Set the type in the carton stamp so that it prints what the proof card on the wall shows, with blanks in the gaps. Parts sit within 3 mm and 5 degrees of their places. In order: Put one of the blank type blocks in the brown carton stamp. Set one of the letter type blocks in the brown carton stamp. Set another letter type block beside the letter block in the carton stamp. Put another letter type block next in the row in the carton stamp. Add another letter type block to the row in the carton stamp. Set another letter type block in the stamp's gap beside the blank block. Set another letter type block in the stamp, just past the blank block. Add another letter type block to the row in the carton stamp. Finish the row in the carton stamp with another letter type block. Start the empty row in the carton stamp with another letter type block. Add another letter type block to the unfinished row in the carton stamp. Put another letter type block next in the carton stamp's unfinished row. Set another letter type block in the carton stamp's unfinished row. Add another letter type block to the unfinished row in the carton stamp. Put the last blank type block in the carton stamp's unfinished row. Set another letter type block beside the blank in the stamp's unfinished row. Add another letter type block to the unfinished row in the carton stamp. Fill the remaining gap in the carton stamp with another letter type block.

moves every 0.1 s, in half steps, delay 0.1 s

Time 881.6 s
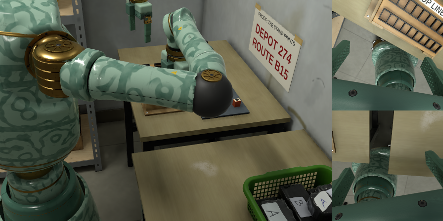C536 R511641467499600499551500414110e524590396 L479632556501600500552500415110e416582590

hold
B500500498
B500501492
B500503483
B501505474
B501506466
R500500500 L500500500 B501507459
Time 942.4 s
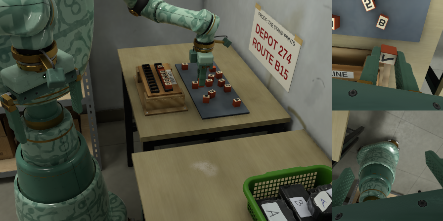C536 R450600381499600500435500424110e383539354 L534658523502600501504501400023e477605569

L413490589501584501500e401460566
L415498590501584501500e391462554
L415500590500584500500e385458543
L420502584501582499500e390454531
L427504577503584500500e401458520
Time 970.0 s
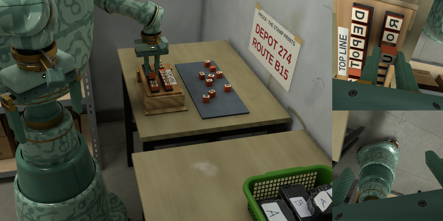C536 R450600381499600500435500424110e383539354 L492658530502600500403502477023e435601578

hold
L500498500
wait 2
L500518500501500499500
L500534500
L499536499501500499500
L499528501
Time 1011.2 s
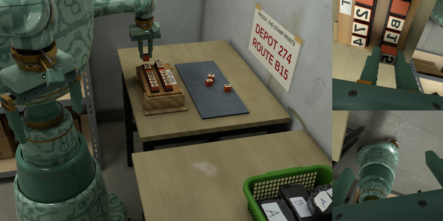C536 R450600381499600500435500424110e383539354 L484658562503600501403503476023e410606554

hold
L500516500501500499500
L500534500
L499536499
L499528499
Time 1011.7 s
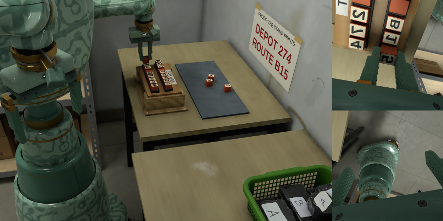C536 R450600381499600500435500424110e383539354 L484661562503600501403503477023e410607553

L500518500
L499514501500500500500
hold
L499502499
hold
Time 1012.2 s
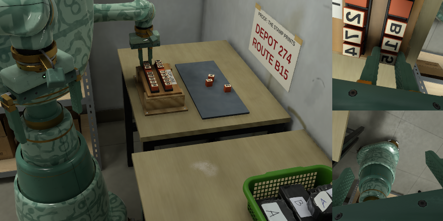C536 R450600381499600500435500424110e383539354 L484666562504600501403504477023e410607551

hold
L500500500
hold
hold
hold
L500500500500500500513
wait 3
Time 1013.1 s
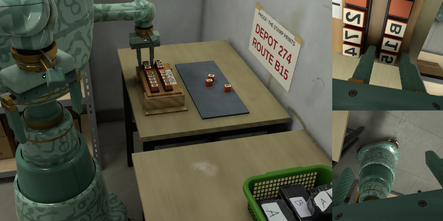C536 R450600381499600500435500424110e383539354 L484666562503600501403504477036e410608551

L500490500
L500470500
L502448504500500500514
L505428513
L512416522500500500534e513476556
L521416536
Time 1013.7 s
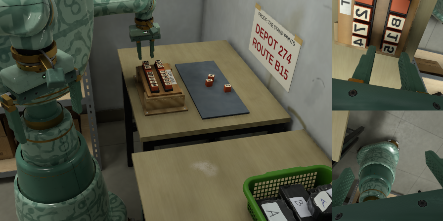C536 R450600381499600500435500424110e383539354 L485656563504600501403504477036e410605556

L527426542
L525444540
L519464532
L509482517
hold
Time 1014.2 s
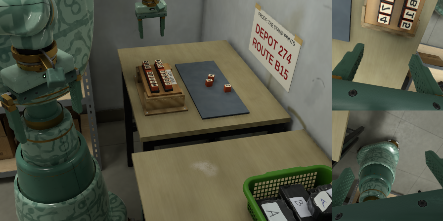C536 R450600381499600500435500424110e383539354 L490639572504600501403504477070e416596573

hold
L500500500
hold
hold
hold
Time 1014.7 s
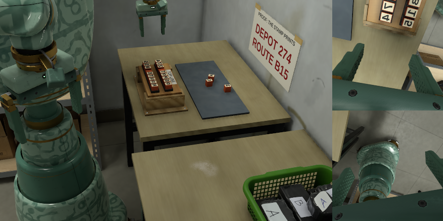C536 R450600381499600500435500424110e383539354 L491639573504600501403504477070e417595574

hold
hold
hold
hold
hold
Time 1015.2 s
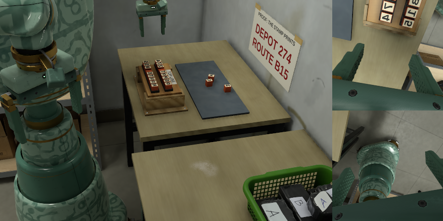C536 R450600381499600500435500424110e383539354 L491639573504600501403504477070e417595574

done
